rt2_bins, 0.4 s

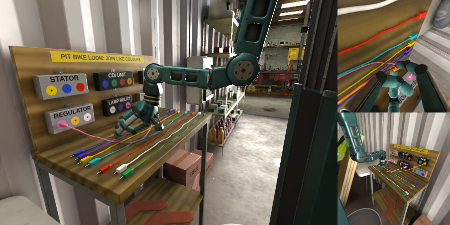R 505 88 42, 66 42 -63, 53 34 78, 21, tips 0 30 106, 14 8 152, -9 5 149. Base. Camera 203 560 267, 25 -93 -27, -97 -25 -2

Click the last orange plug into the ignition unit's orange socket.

0 128 128 142 128 128 128 245 128 128 128 128 128 128 128 128 128 128 128 128
